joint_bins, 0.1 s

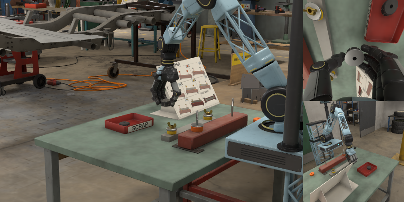R joints -12 32 -34 103 23 50 -26, 696 -155 134, 3 0 -100, 99 -12 3, 47, tips 0 -34 176, 30 29 177, 0 36 179, -30 29 177. Torso joints 438. Base. Camera -617 1790 727, 57 -79 -25, -81 -59 0

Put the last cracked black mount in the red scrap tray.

127 135 130 118 130 131 135 54 128 128 128 128 128 128 128 128 128 128 128 128 128 128 128 128
